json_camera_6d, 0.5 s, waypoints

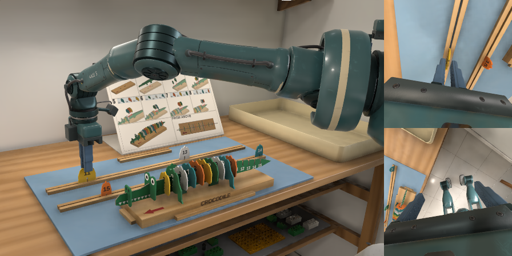R 517 -155 1005, -5 95 31, 97 11 -21, 110. L -270 96 987, -4 95 31, 57 27 -77, 12. Base. Camera 469, 4 -95 -31
{"right": {"position": [0.517, -0.155, 1.005], "rotation": [0.237, -0.290, 0.927, 0.970, 0.115, -0.212], "gripper": 0.110}, "left": {"position": [-0.270, 0.096, 0.987], "rotation": [0.818, -0.150, 0.555, 0.573, 0.275, -0.772], "gripper": 0.012}, "base": [0.000, 0.000, 0.000]}

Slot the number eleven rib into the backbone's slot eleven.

{"right": {"position": [0.517, -0.155, 1.005], "rotation": [0.237, -0.290, 0.927, 0.970, 0.115, -0.212], "gripper": 0.110}, "left": {"position": [-0.270, 0.099, 0.988], "rotation": [0.819, -0.149, 0.555, 0.573, 0.276, -0.772], "gripper": 0.000}, "base": [0.000, 0.000, 0.000]}
